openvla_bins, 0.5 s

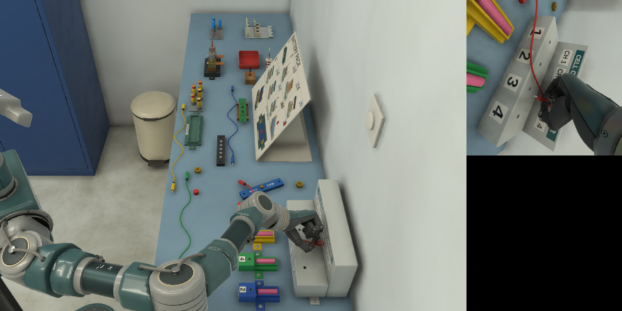R 216 238 1128, 62 78 8, 49 -47 74, 0, tips 17 38 106, 19 57 108, 6 45 62, -10 43 56, -22 42 51. Base. Camera 1040, 1 -72 -69

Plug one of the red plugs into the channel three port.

128 129 137 133 129 127 0 128 128 128 128 128 128 128 128 128 128 128 128 128 128 128 128 128 128
